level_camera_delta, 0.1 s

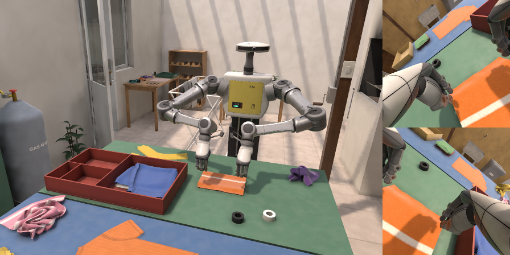R 86 693 1279, 5 99 15, -28 16 -95, 0, tips 17 44 134, 25 57 136, 7 57 135, -11 58 131. L 267 692 1223, 5 99 15, 29 -16 94, 1, tips 17 -40 133, 26 -57 136, 6 -58 135, -11 -58 131. Base. Camera 1595, 1 34 94, 100 -2 0

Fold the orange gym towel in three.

R494502485510500497501t500499500i500502500m500502500r500502500 L494503485511500497509t499503500i501492500m500496500r500496500 B500500500
